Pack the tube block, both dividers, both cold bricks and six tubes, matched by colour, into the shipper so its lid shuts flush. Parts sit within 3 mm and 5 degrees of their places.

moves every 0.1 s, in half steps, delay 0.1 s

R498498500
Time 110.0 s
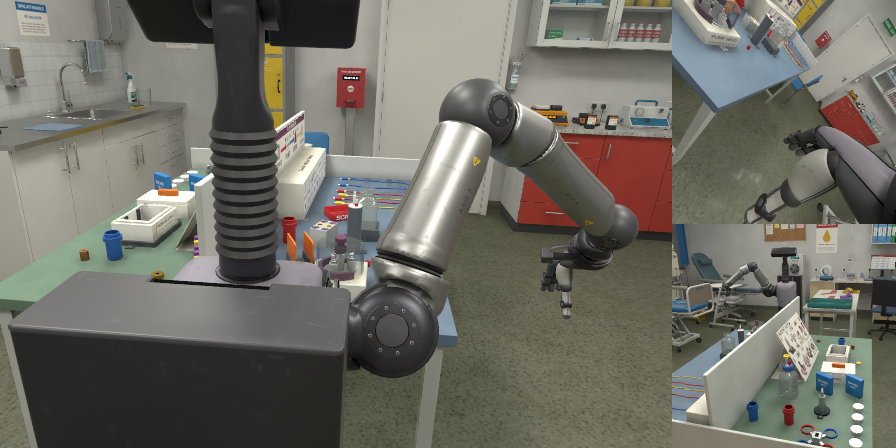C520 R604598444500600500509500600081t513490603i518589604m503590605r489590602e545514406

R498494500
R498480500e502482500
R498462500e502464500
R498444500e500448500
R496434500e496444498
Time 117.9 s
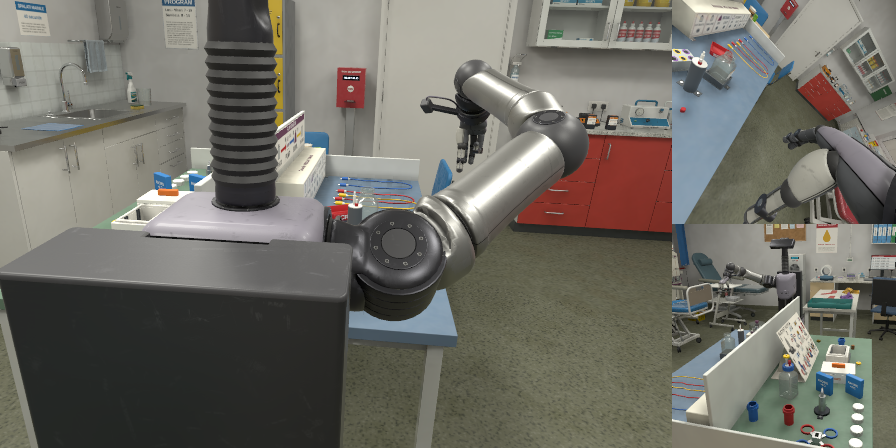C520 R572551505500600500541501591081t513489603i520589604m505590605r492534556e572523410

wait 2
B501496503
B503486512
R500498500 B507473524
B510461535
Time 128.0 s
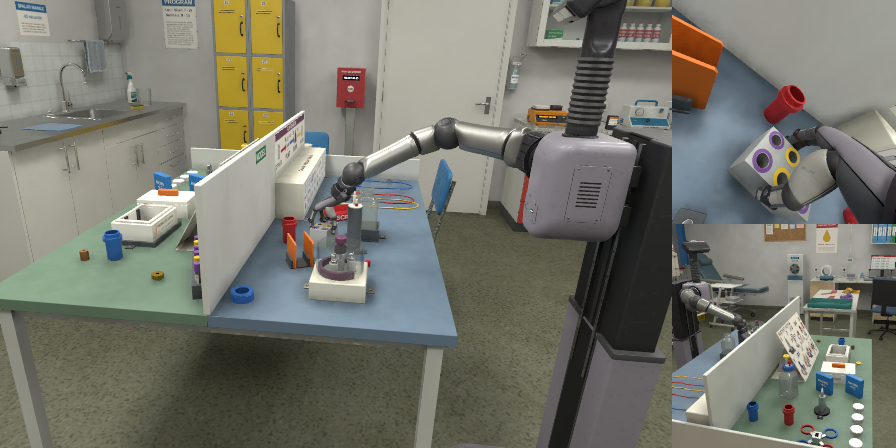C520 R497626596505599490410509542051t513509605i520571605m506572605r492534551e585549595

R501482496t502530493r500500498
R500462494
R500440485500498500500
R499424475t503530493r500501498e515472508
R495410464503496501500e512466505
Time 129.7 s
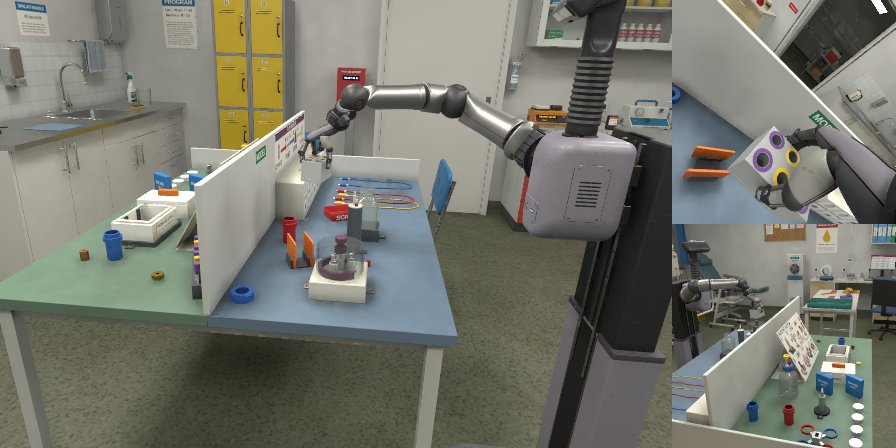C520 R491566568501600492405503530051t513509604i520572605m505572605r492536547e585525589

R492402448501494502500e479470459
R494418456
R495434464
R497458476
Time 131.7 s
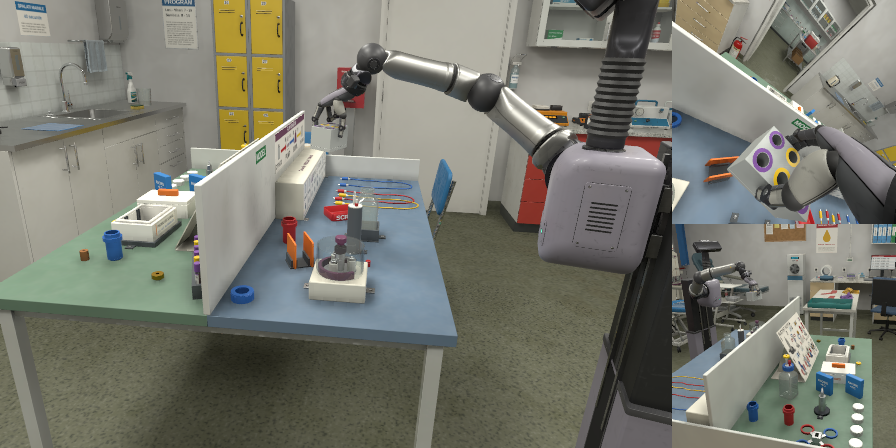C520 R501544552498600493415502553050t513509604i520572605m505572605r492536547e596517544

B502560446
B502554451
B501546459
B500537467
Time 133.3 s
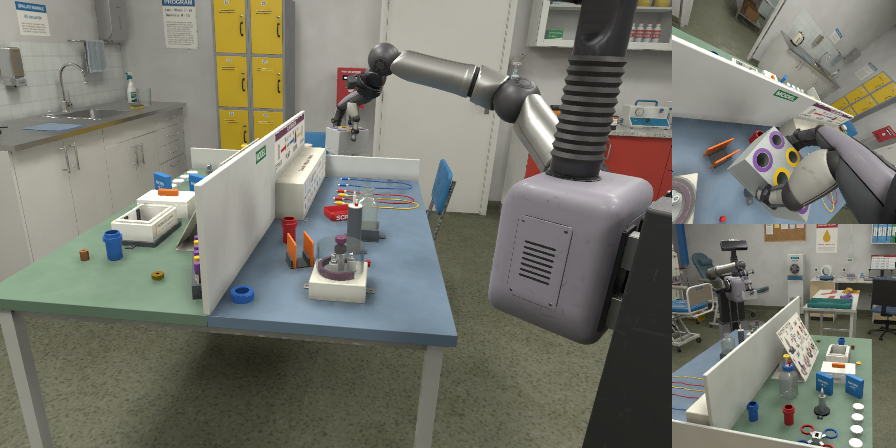C520 R509544544495600495446502584050t513509604i520572605m505572605r492536547e592517498

B511550456
Rt501529493m500485497 B509541464
B506530474
B504517484
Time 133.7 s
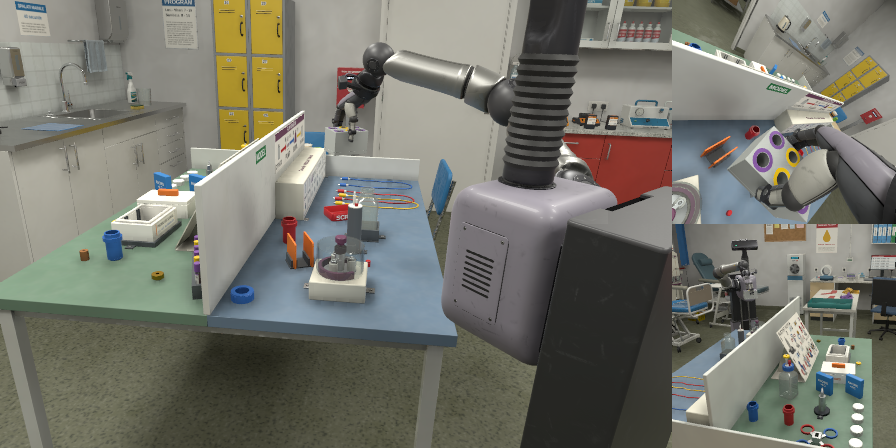C520 R509544542495600495457502590051t513509604i520572605m505572605r492536547e586517487

B502507493
B504508495
B510518491
B517530483
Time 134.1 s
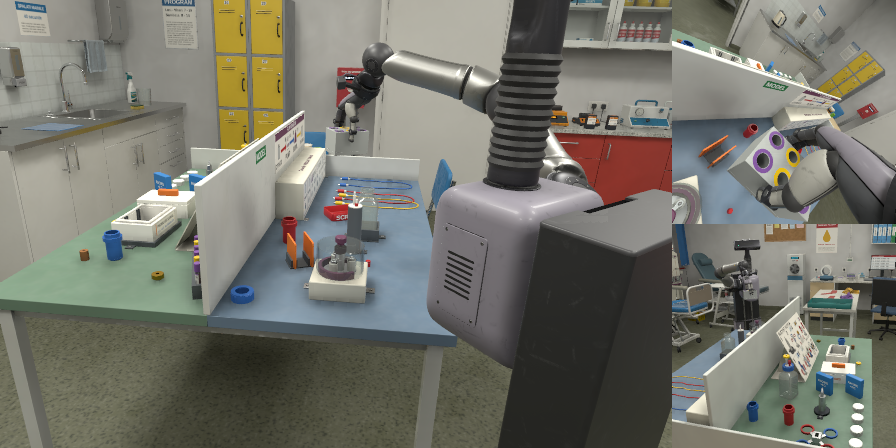C520 R510544543494600495459502591051t512509604i520572605m506572605r492536547e585517486

B523539477
B527547473
B530553470
Rt503530493i498484498 B532556467
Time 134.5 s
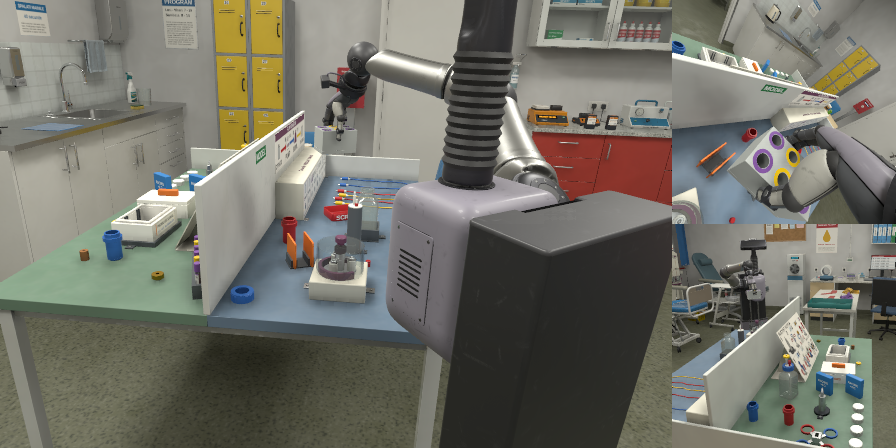C520 R499544545494600496465502594051t512509604i520572605m506572605r492536547e568517483

B533556466
B532554468
B530551470
B526545473
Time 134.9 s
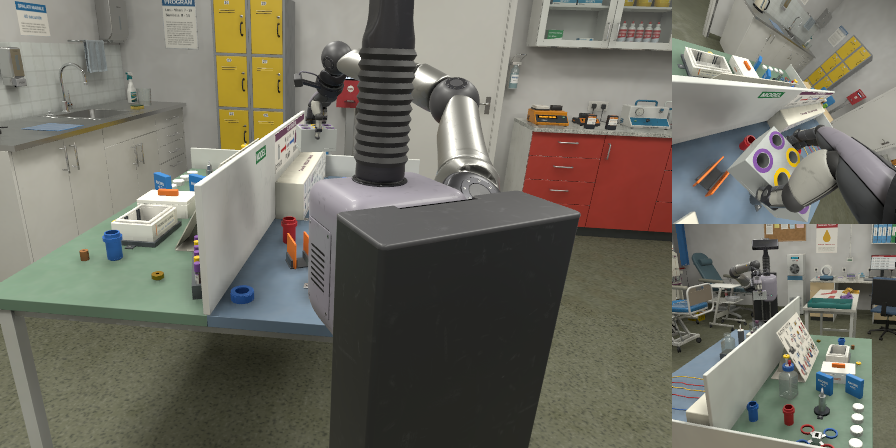C520 R487544549494600497475502597051t513509604i520572605m506572605r492536547e551517481

B521538477
B516528483
B510518489
B505508496
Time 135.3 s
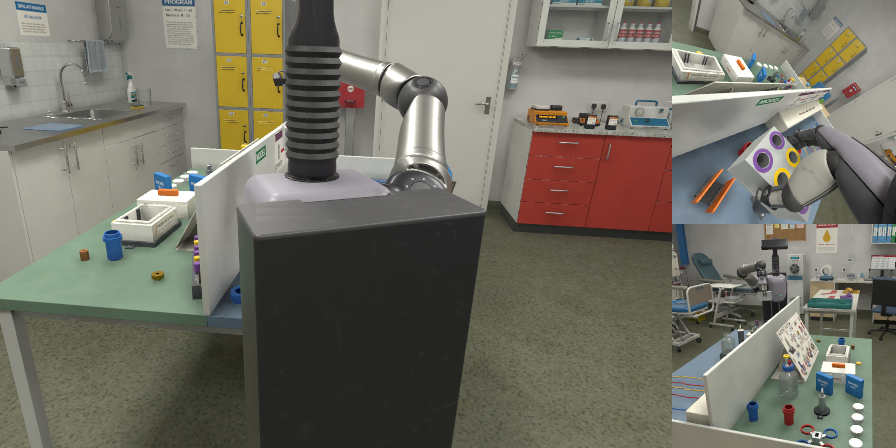C520 R480544553494600497481502598051t513509604i520572605m506572605r492536547e541517480

B503506498
B506513495
B512525489
B517535485
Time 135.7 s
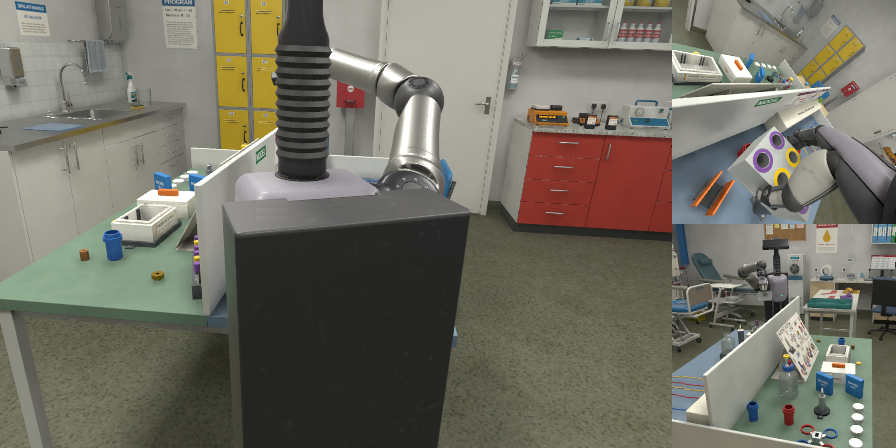C520 R480544553493600497483502598051t513509604i520572605m506572605r492536547e536517480

B521544482
B525550480
B528555477
B529558476
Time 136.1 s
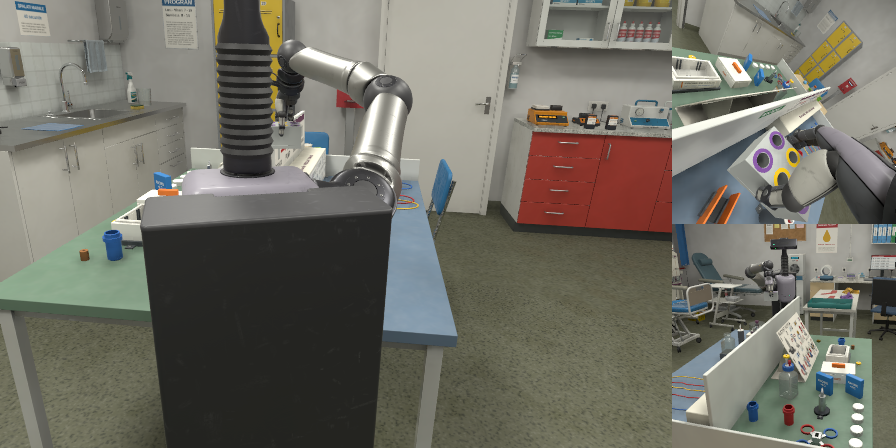C520 R465544556493600498488502599051t513509604i520572605m506572605r492536547e518517480

B530560475
B530559475
B529557476
B526553478
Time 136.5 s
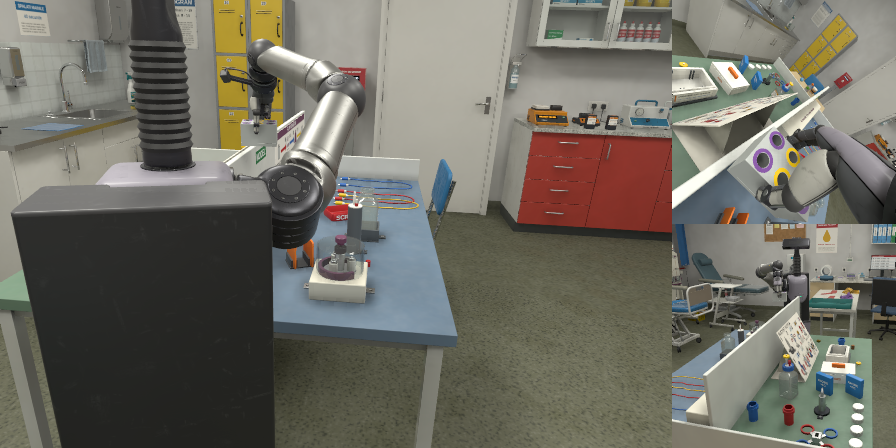C520 R449544562493600498495502600051t513509604i520572605m506572605r492536547e497517482

B523547480
B520540483
B516531487
B511522491
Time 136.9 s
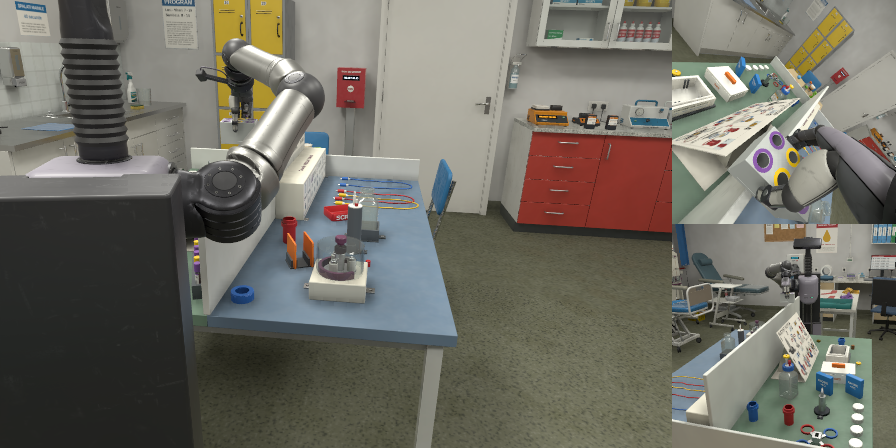C520 R438544567493600498501502600051t513509604i520572605m506572605r492536547e484517484

B505512495
B502506498
B503509496
B506520492
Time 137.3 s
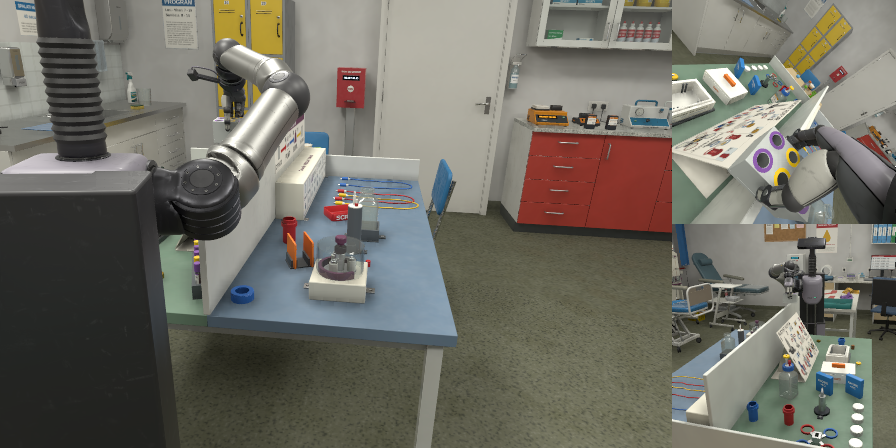C520 R435544568493600498503502600051t513509604i520572605m506572605r492536547e478517484

B510532488
Rt504530494m499485497 B514541484
B517549481
B519556478
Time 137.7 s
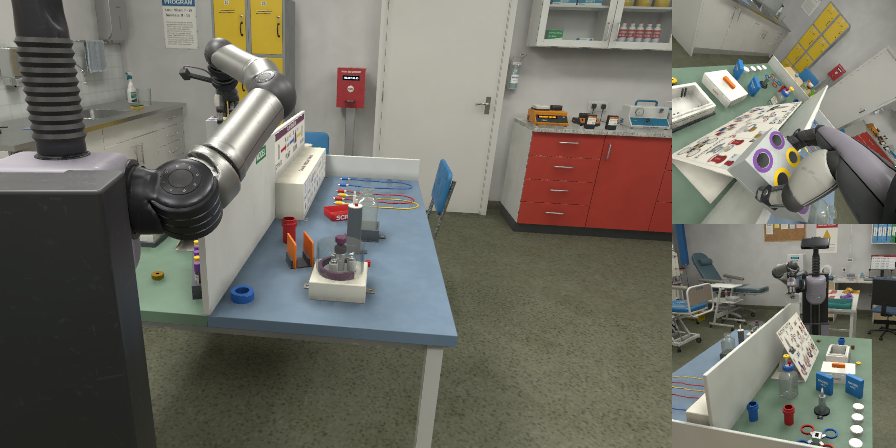C520 R428544570493600499506502600051t513509604i520572605m505572605r492536547e469517485

B520560476
B521562475
B522563475
Rt501530493 B522562476
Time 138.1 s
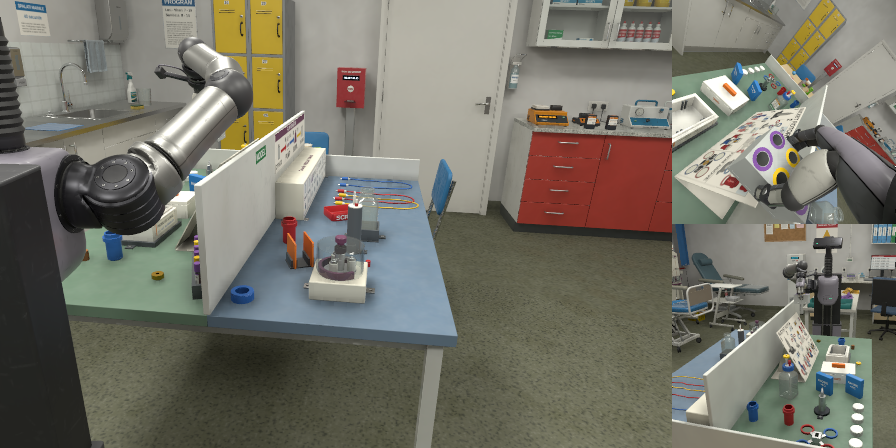C520 R413544574493600499513502599051t515509605i519572605m505572605r492536547e448517486

B520559477
B518553479
B516547481
B513539484
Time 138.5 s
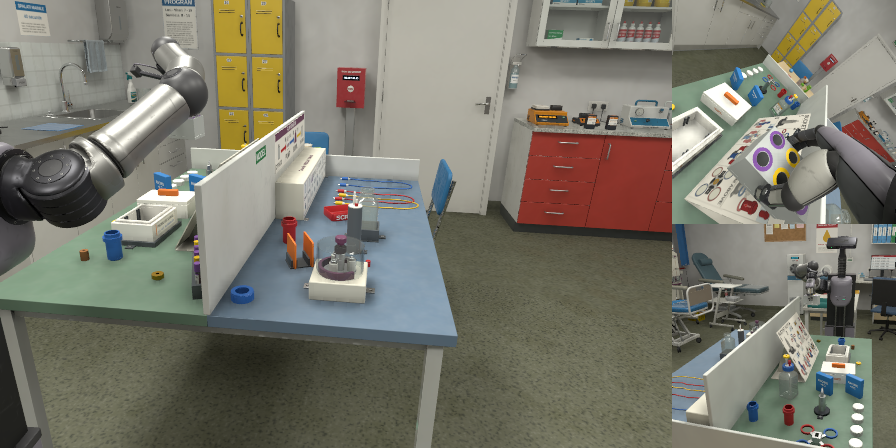C520 R397544580493600500520502598051t514509604i519572605m505572605r492536547e424517490

Rt500530493 B509529488
B506518493
B503508497
hold
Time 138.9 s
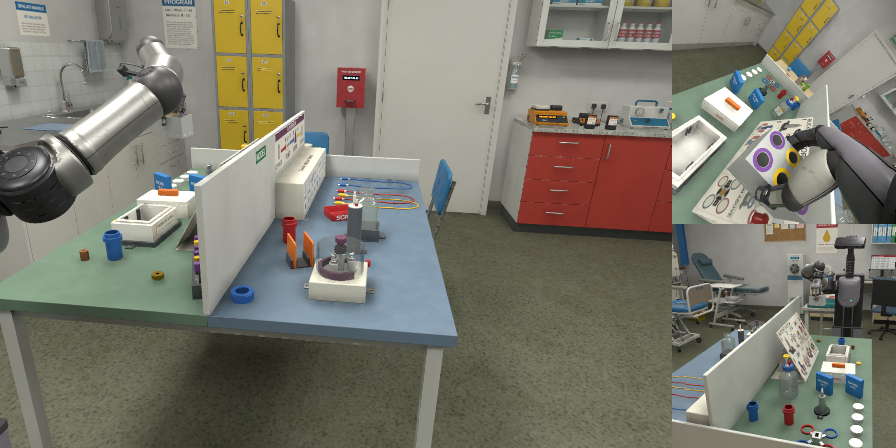C520 R390544583493600500523502597050t513509604i519572605m505572605r492536547e416517491

hold
hold
hold
hold
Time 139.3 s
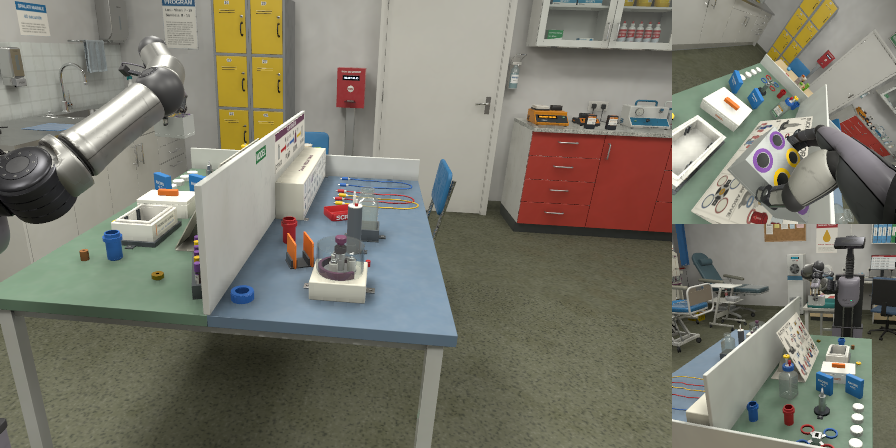C520 R392544583493600500523502597050t513509604i519572605m505572605r492536547e417517491

hold
hold
hold
B508501497
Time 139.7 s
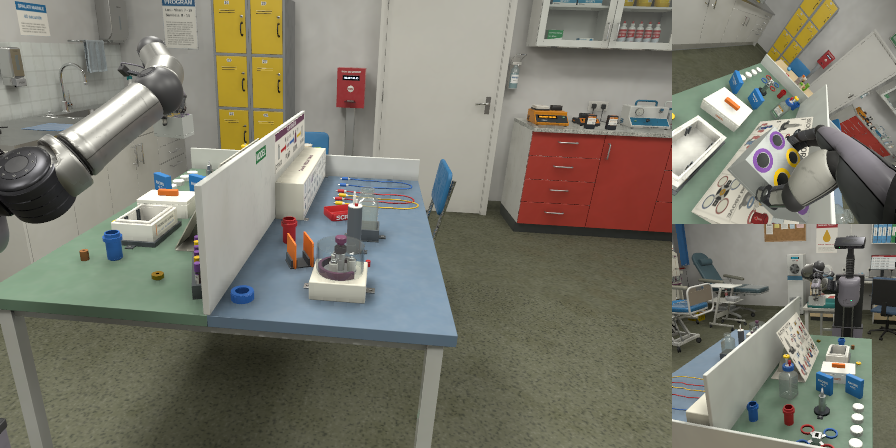C520 R391544583493600500523502597050t513509604i519572605m505572605r492536547e416517491

B521502492
B530503489
R498506513 B528503490
B517502494
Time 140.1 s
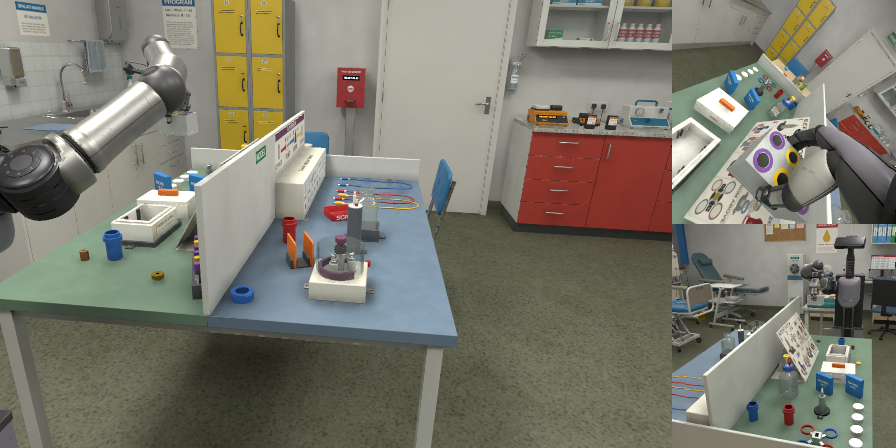C520 R395544590493600500526502597050t513509604i519572605m505572605r492536547e418517500

hold
hold
hold
hold
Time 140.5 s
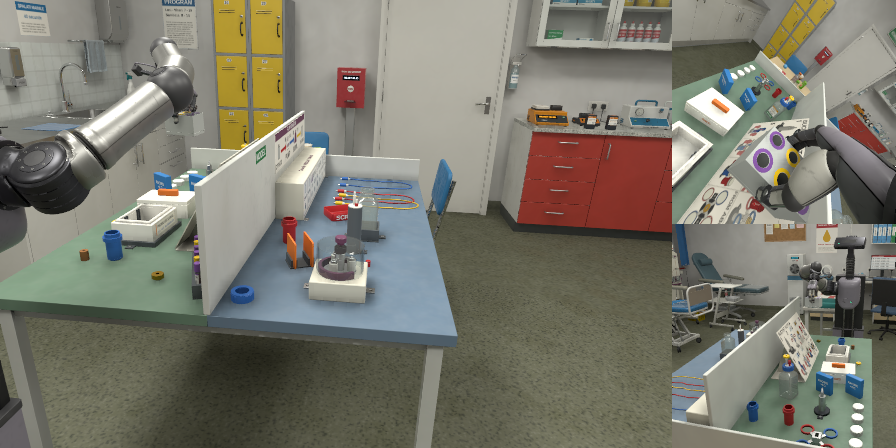C520 R396544593493600500526502596050t513509604i519572605m505572605r492536547e418517500

hold
hold
hold
hold
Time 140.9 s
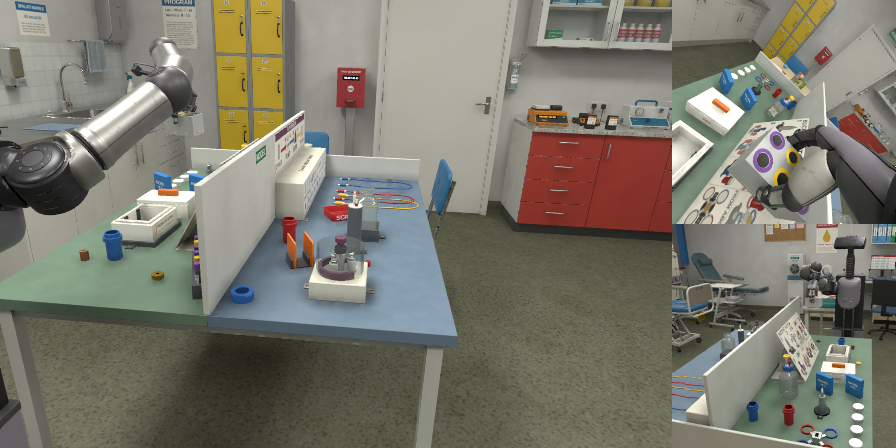C520 R395544593493600500526502596050t513509604i519572605m505572605r492536547e418517501

R483514499
R468534506502498499500t500530493i500484498
R450560509502496499500
R442574510502494499500
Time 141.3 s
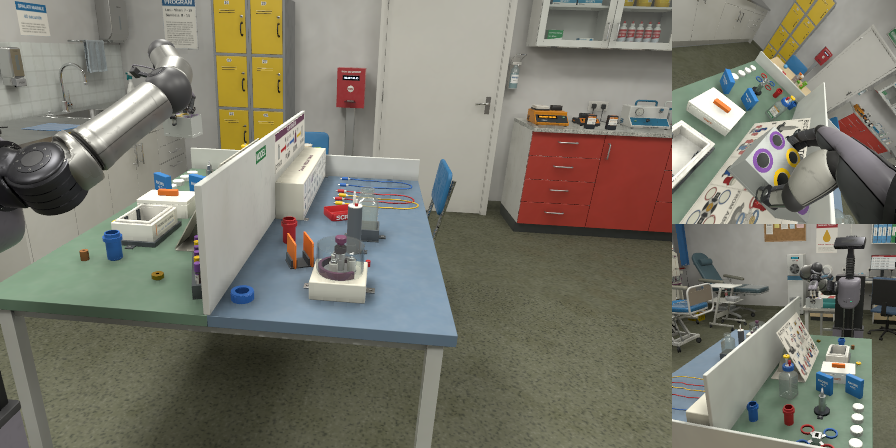C520 R393548593493600501526501597050t512509604i520571605m505572605r492536547e418518502

R434590510504492499500
R432600511504492499500e489530526
R430606511506490498500e486536529
R432610511506490498500t504530494i499485499e482536531
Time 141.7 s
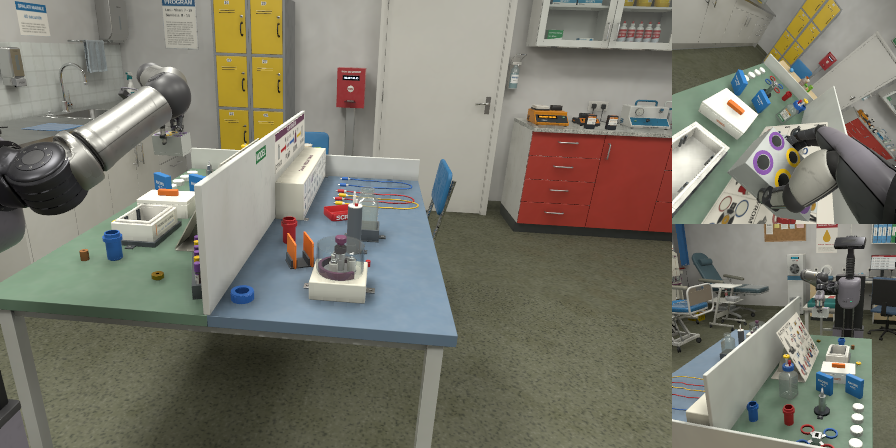C520 R383562595493600502522500598050t511509604i521571605m505572605r492536547e416521504

R432610511506488498500e477538532
R432608511506490498500e471538534
R432608511506490498500e463540537
R432604511504490499500e459544536
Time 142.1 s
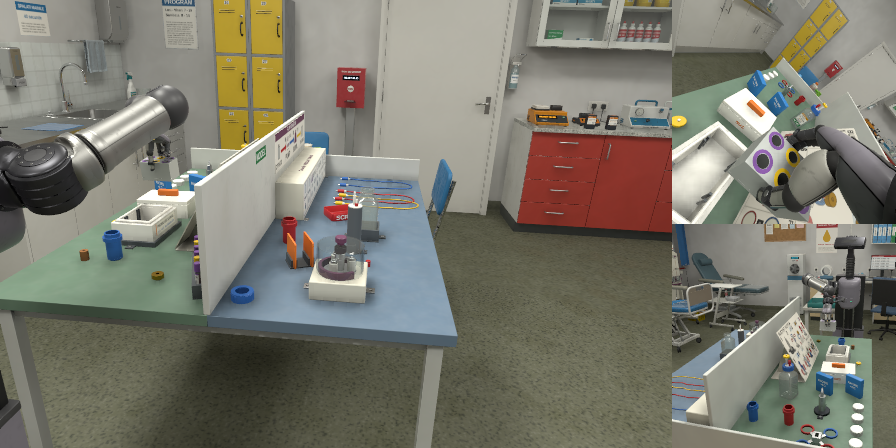C520 R370584598494600505515496599051t512509604i521571605m505572605r492536547e411529512

R437594511504492499500e456546535
R442580510504494499500
R454562508
R466546504
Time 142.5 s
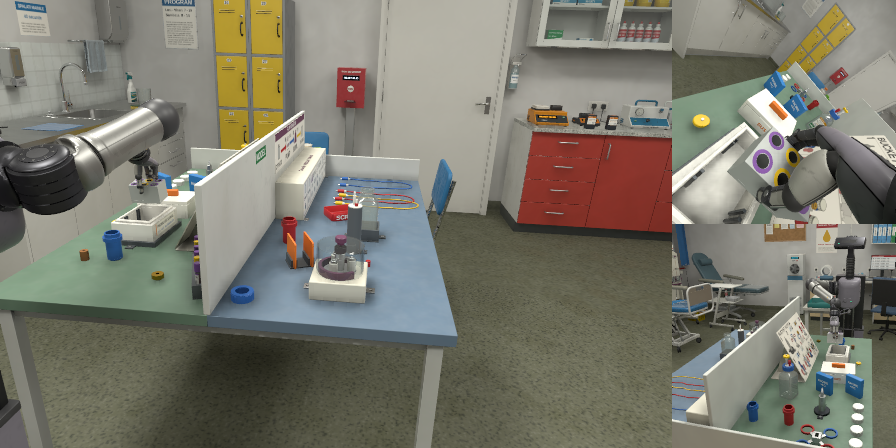C520 R360600600495600507511494599051t512509604i521571605m505572605r492536547e403536517

R480526502
hold
hold
Rt504530493i498484498
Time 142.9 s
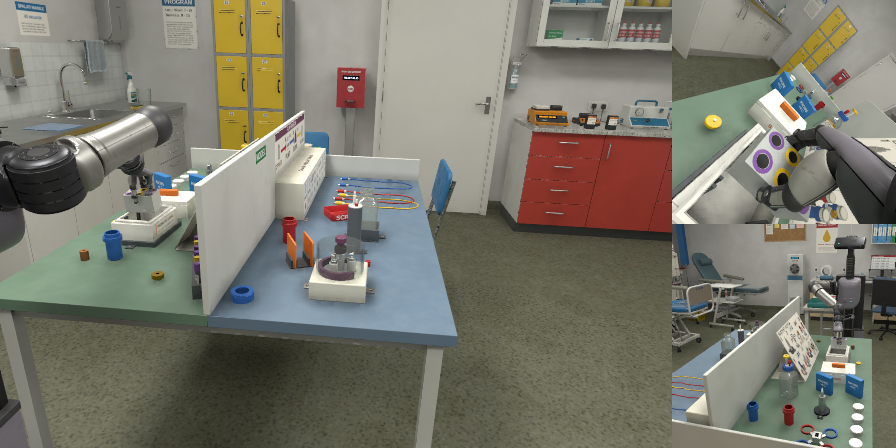C520 R357605601495600507510494599051t512509604i521571605m505572605r492536547e401538518

hold
hold
hold
hold
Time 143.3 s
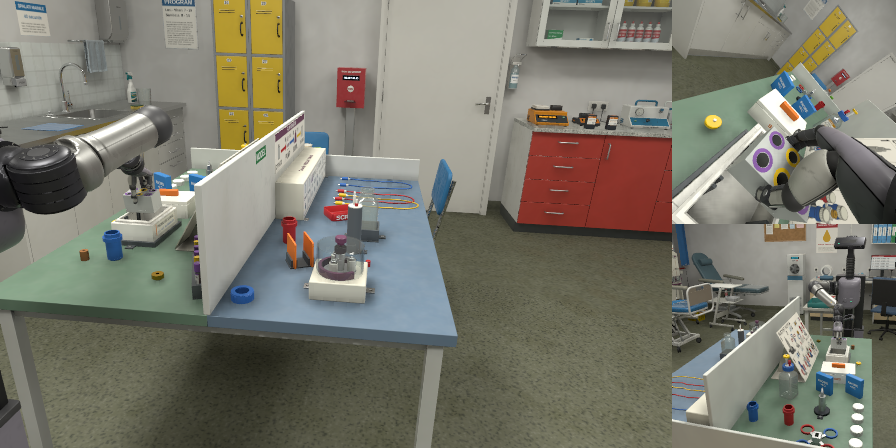C520 R357605601495600507510494599051t513509604i520572605m505572605r492536547e401538518

R499496496
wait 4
R500502500501498502500
R502506499
R502510499501498502500
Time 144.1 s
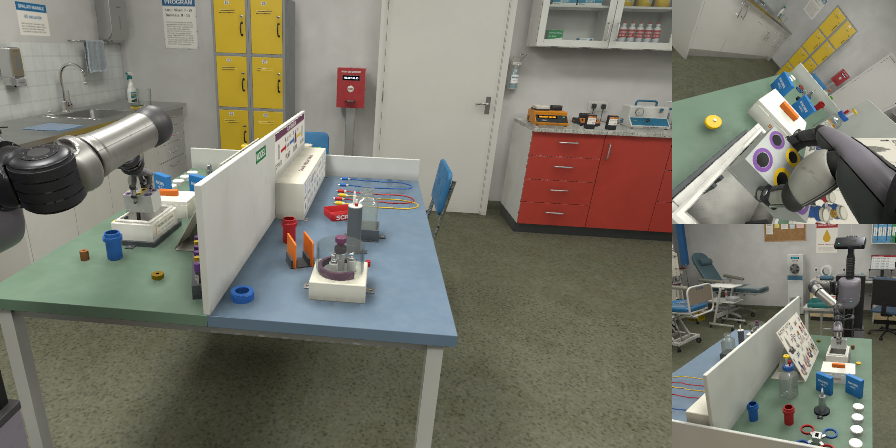C520 R357605601495600507510493599051t513509604i520572605m505572605r492536547e401538518

R499512498503498501500
R499512496504498501500
R499510496t501530493
R498508494
